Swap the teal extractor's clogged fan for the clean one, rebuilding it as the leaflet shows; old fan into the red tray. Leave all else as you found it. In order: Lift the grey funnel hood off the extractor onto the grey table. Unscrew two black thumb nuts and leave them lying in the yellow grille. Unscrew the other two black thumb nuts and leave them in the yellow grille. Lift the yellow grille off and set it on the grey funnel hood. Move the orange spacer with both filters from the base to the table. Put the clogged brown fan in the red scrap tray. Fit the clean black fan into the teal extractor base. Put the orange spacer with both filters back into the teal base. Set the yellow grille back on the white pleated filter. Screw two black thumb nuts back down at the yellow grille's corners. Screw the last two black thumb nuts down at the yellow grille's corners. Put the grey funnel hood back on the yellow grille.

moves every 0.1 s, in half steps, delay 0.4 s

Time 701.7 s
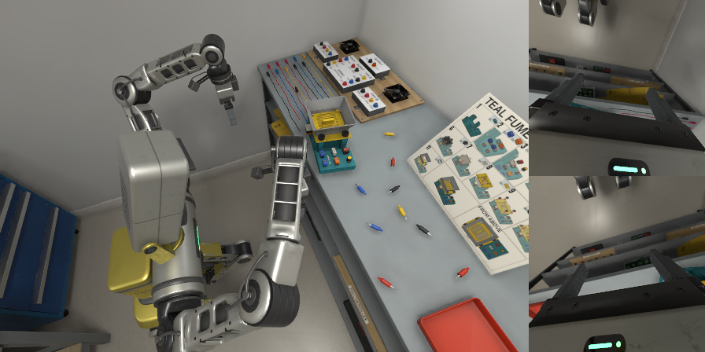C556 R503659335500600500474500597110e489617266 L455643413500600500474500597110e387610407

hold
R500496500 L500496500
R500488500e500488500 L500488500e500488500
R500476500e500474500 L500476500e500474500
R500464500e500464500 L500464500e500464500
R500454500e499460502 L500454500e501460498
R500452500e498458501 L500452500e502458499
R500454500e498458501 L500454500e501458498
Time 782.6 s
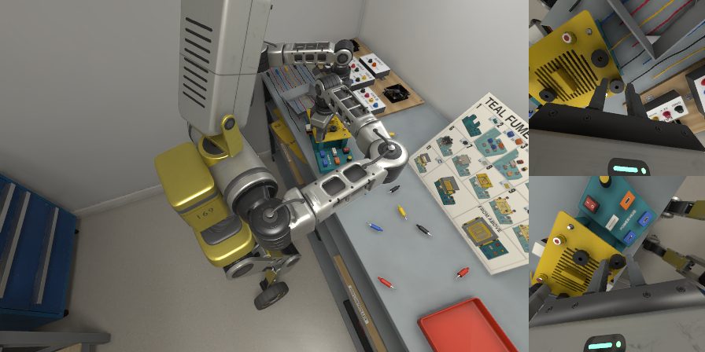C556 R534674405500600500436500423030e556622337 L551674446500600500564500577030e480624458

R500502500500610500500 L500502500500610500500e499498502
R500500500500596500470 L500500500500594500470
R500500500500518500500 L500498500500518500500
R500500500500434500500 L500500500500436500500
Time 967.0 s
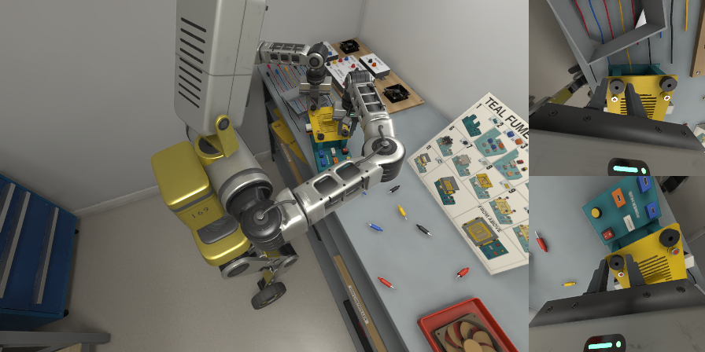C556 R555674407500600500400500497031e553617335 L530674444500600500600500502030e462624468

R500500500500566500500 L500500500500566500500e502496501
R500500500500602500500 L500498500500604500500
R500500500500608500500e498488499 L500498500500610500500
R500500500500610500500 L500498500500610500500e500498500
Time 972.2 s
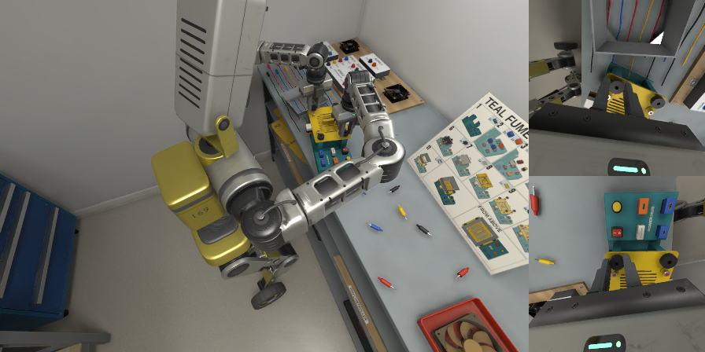C556 R555674407500600500400500492023e553617335 L530674444500600500600500507024e462624468

R500500500500516500507 L500500500500516500506
R500500500500434500500 L500498500500434500500
R500500500500398500500 L500500500500398500500e502496501
R500500500500392500500 L500500500500392500500
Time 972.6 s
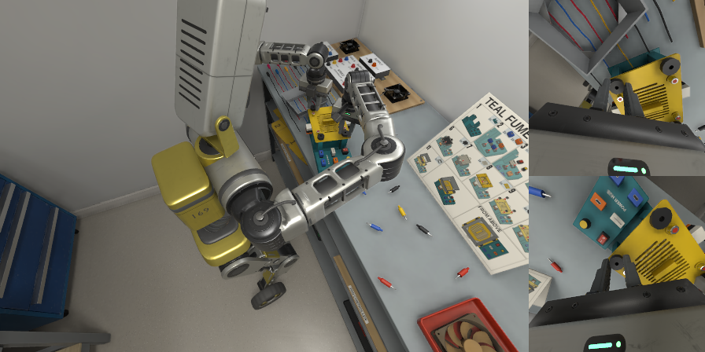C556 R555674407500600500426500568023e553615336 L530674444500600500573500432024e462624468

R500500500500390500500 L500500500500390500500
R500500500500390500500e500502500 L500500500500390500500
R500500500500390500500 L500500500500390500500e502496501
R500498500500406500470 L500500500500406500470
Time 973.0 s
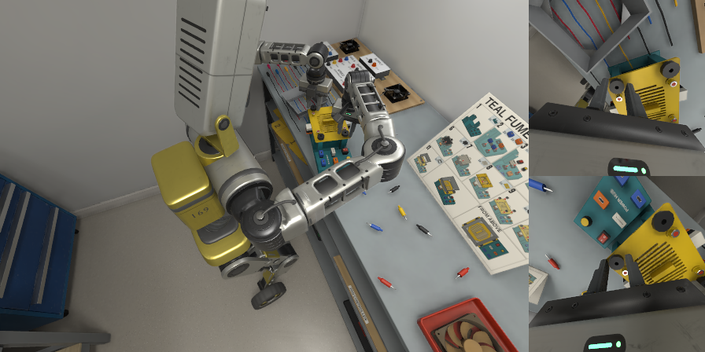C556 R555674407500600500404500528030e553617335 L530674444500600500596500472030e462623468

R500500500500482500500 L500500500500482500500
R500502500500564500500 L500502500500564500500
R500502500500604500500 L500502500499604502500
R500502500500610500500e498490499 L500502500499610502500e501496502
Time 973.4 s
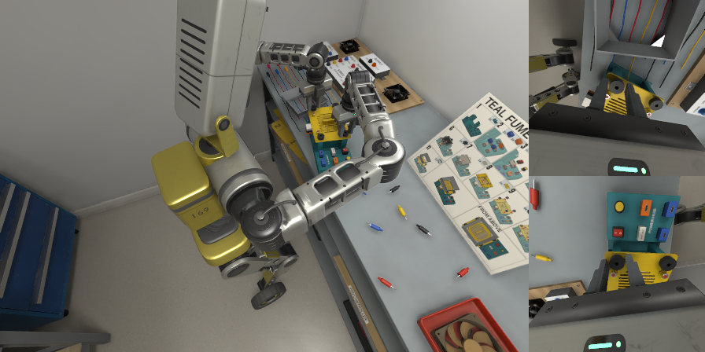C556 R555674408500600500414500449030e553617335 L530674444500600500586500551030e462623468

R500502500500610500500 L500502500500610500500
R500502500500610500500 L500500500500610500500
R500502500500610500500 L500500500500610500500
R500502500500594500510e499496504 L500500500500594500510
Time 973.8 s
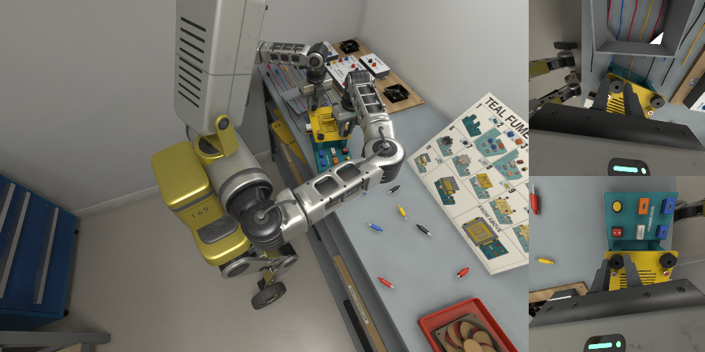C556 R555674408500600500400500492024e553617335 L530674444500600500600500507025e462623468

R500502500500518500506 L500500500500518500505
R500502500500436500500 L500500500500436500500e502494501
R500498500500398500500 L500500500500398500500
R500498500500390500500 L500500500500390500500
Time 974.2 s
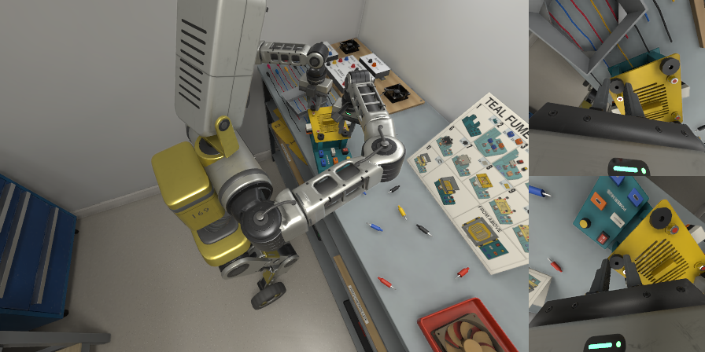C556 R555674407500600500426500568024e553616335 L530674444500600500574500432026e462624468

R500500500500390500500e500502500 L500502500500390500500
R500500500500390500500 L500500500500390500500e502496501
R500500500500390500500 L500498500500390500500
R500500500500398500500 L500498500500398500500
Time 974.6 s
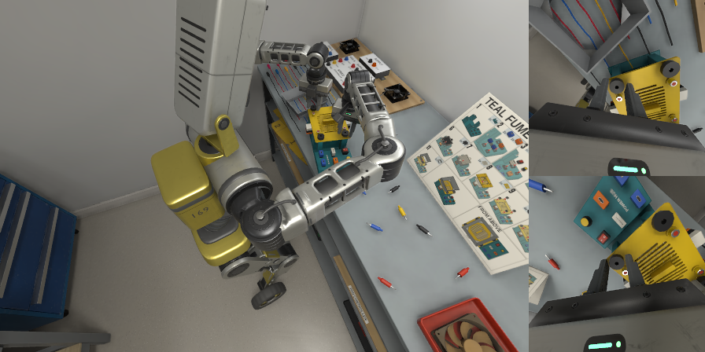C556 R555674407500600500404500528030e553617335 L530674444500600500596500471030e462624468

R500500500500436500500 L500502500500436500500
R500500500 L500500500500478500500
hold
R500500500500500500500 L500500500500500500500
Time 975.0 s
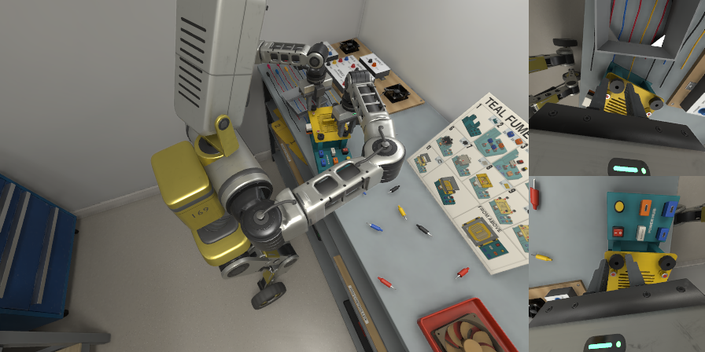C556 R555674407500600500414500448030e553618335 L530674444500600500586500551030e462624468

hold
R500500500500508500470 L500500500500508500470
R500500500500546500500 L500500500500546500500e502496501
R500500500500588500500 L500500500500588500500
R500500500500606500500e498488499 L500500500500606500500
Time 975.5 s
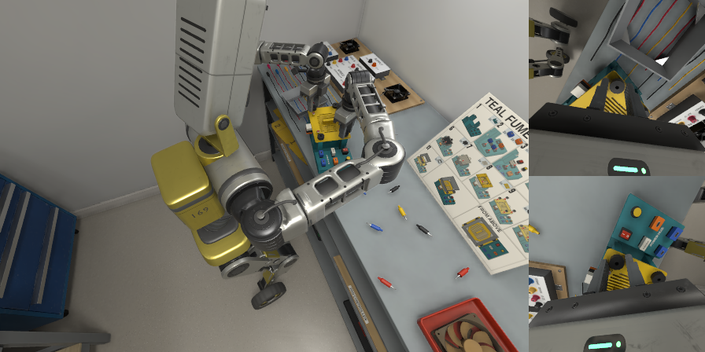C556 R555674407500600500426500433030e553618335 L530674444500600500575500567030e462624468

R500500500500610500500 L500500500500610500500e498494499
R500500500498610499500 L500500500500610500500
R500500500500610500500 L500500500500610500500
R500500500500610500500 L500500500500610500500
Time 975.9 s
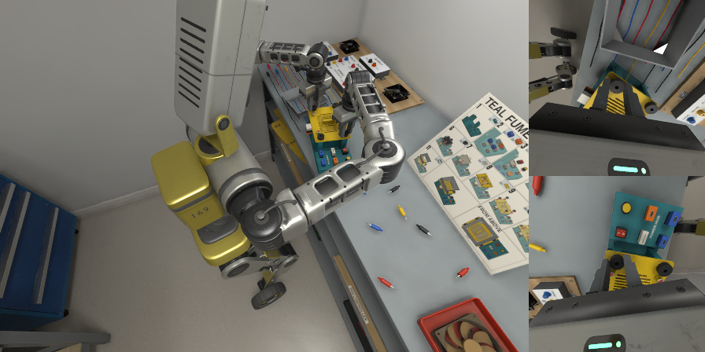C556 R555674407500600500404500472024e553617335 L530674444500600500596500528025e462624468

R500500500500594500510 L500500500500594500510
R500500500500518500506 L500500500500518500505
R500500500500436500500e499498502 L500500500500436500500e500494500
R500500500500396500500 L500500500500398500500
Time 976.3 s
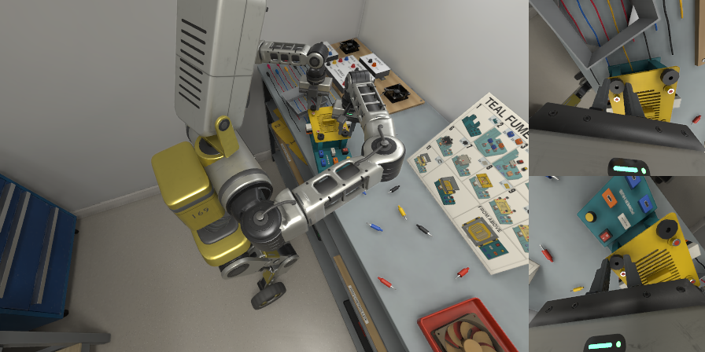C556 R555674407500600500415500552024e553616335 L530674444500600500585500448025e462624468

R500500500500390500500 L500500500500390500500
R500500500500390500500 L500500500500390500500
R500500500500390500500e500500500 L500500500500390500500e500496500
R500500500500390500500 L500500500500390500500
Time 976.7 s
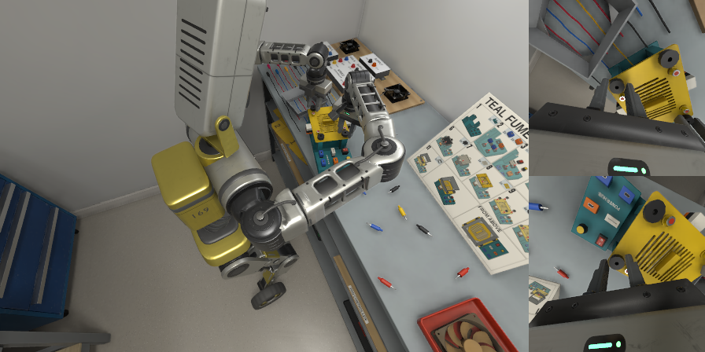C556 R555674407500600500412500547030e553617335 L530674444500600500588500452030e462623468

R500500500500406500470 L500500500500404500470
R500500500500482500500 L500500500500482500500
R500500500501566498500e500494500 L500500500500566500500
R500500500501604498500 L500500500500604500500
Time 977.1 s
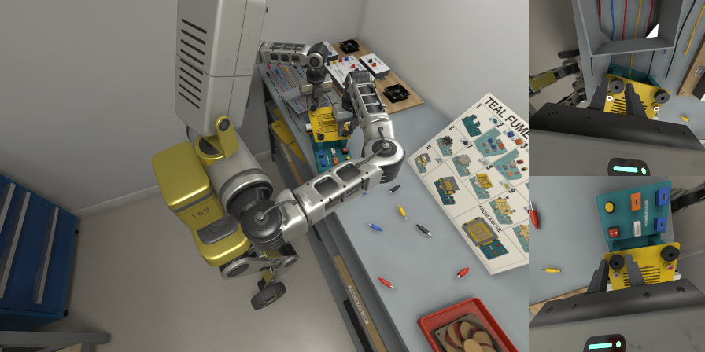C556 R555674407500600500406500466030e553618335 L530674444500600500594500533030e462623468

R500500500500610500500 L500500500500610500500e502498501
R500500500500610500500 L500500500500610500500
R500500500500610500500e498488499 L500500500500610500500
R500500500500610500500 L500500500500610500500e502498499
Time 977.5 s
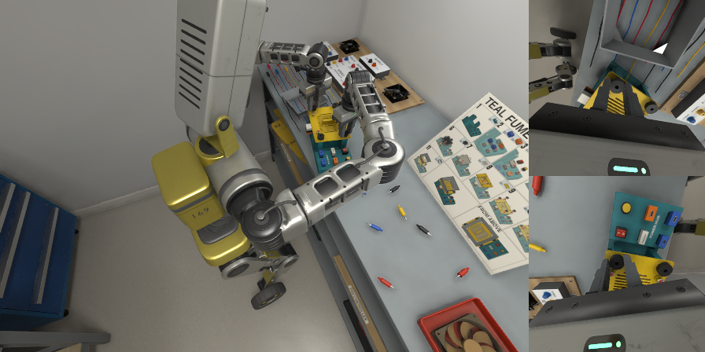C556 R555674407500600500404500472025e553618335 L530674444500600500596500528023e462624468

R500500500500594500510 L500500500500594500510
R500500500500516500505 L500500500500516500507
R500500500500434500500 L500500500500434500500
R500500500500398500500 L500500500500398500500e502496501
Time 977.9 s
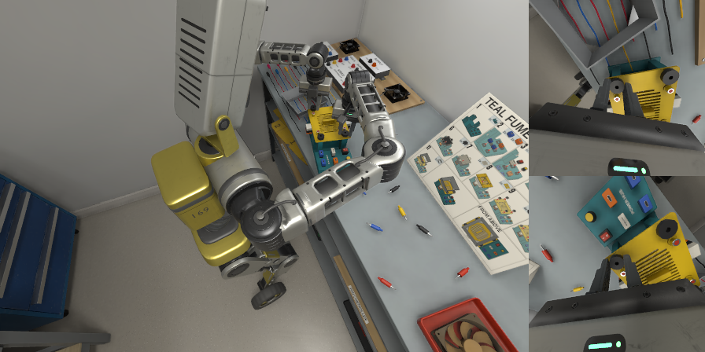C556 R555674407500600500415500552025e553616335 L530674444500600500585500447023e462624468

R500500500500392500500 L500500500500392500500
R500500500500390500500 L500500500500390500500
R500500500500390500500 L500502500500390500500
R500500500500390500500e499502502 L500500500500390500500e501498502
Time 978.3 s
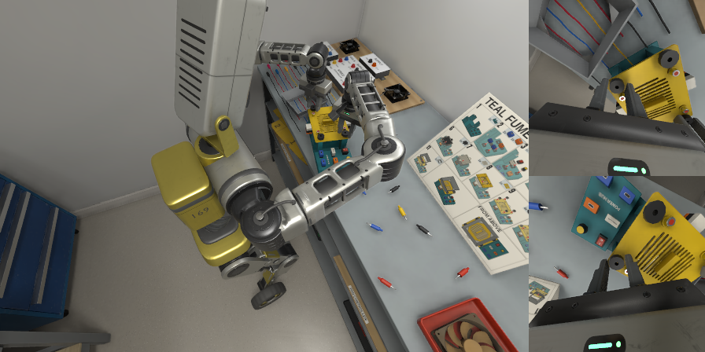C556 R555674408500600500412500547030e553617335 L530674444500600500588500453030e462624468

R500500500500406500470 L500500500500406500470
R500500500501482498500 L500498500500482500500
R500500500501564498500e499494502 L500500500499564502500
R500500500500604500500 L500500500500602500500e502498499
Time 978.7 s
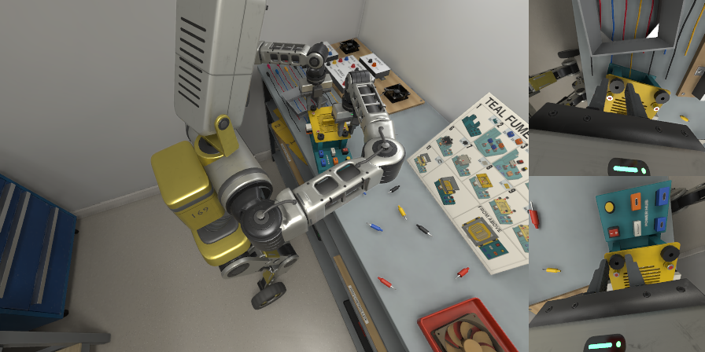C556 R555674407499600500406500466030e553618335 L530674444500600500594500533030e462624468

R500500500500610500500 L500500500500610500500
R500500500500610500500 L500500500500610500500
R500500500500610500500e499492498 L500500500500610500500e501496502
R500500500500610500500 L500500500500610500500
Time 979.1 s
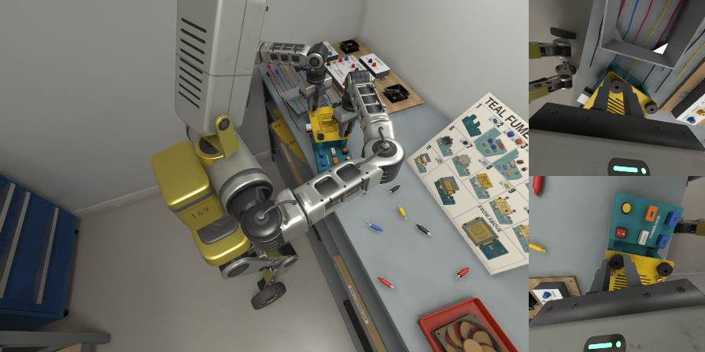C556 R555674407500600500404500472024e553617335 L530674444500600500596500528024e462624468

R500500500500594500510 L500500500500596500510
R500500500500518500506 L500500500500518500507
R500500500500436500500 L500500500500434500500
R500500500500398500500e500500500 L500500500500398500500e500494500
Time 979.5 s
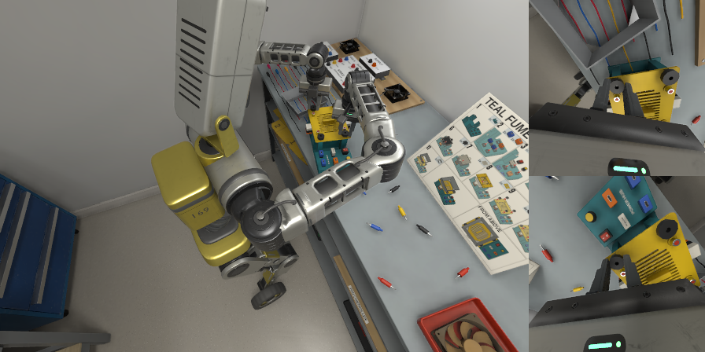C556 R555674407500600500415500552024e553616335 L530674444500600500585500448024e462624468

R500500500500390500500 L500500500500392500500
R500500500500390500500 L500498500500390500500
R500500500500390500500e501502498 L500500500500390500500
R500500500500390500500 L500502500500390500500
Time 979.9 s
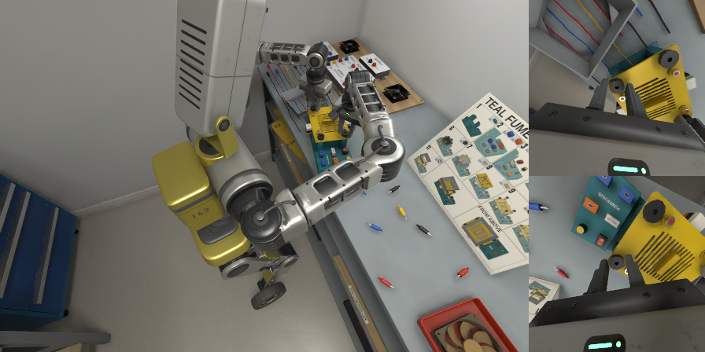C556 R555674407500600500412500547030e553617335 L530674444500600500588500453031e462624468

R500500500500404500470 L500500500500404500470
R500500500500482500500 L500500500500482500500e502496501
R500500500500566500500 L500500500500566500500
R500500500500604500500 L500500500500604500500
